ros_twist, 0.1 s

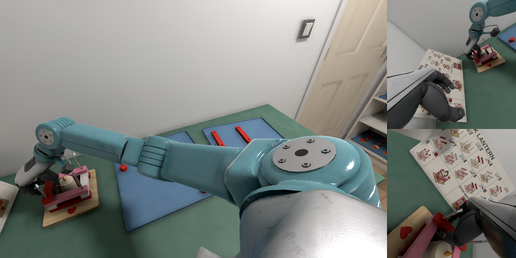R 672 -135 74, 13 -8 -99, 54 84 0, 14, tips 15 27 124, 15 67 125, 7 44 68. L 483 69 225, 0 0 -100, -99 16 0, 50, tips 15 -14 124, 21 -79 125, 4 -79 125. Base. Head -59 37. Camera 120 -74 560, 41 -68 -60, -86 -52 0

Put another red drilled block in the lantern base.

right_twist: {linear: {x: -0.001, y: 0.001, z: 0.164}, angular: {x: 0.00, y: 0.00, z: 0.00}}
right_gripper: {position: 0.014}
right_thumb: {thumb_x: 0.000, thumb_y: 0.000, thumb_z: 0.000}
right_index: {index_x: 0.000, index_y: 0.000, index_z: 0.000}
right_middle: {middle_x: -0.005, middle_y: 0.000, middle_z: 0.009}
left_twist: {linear: {x: 0.000, y: 0.000, z: 0.000}, angular: {x: 0.00, y: 0.00, z: 0.00}}
left_gripper: {position: 0.050}
left_thumb: {thumb_x: 0.000, thumb_y: 0.000, thumb_z: 0.000}
left_index: {index_x: 0.000, index_y: 0.000, index_z: 0.000}
left_middle: {middle_x: 0.000, middle_y: 0.000, middle_z: 0.000}
cmd_vel: {linear: {x: 0.000, y: 0.000}, angular: {z: 0.00}}
head: {pan: 0.00, tilt: 0.00}
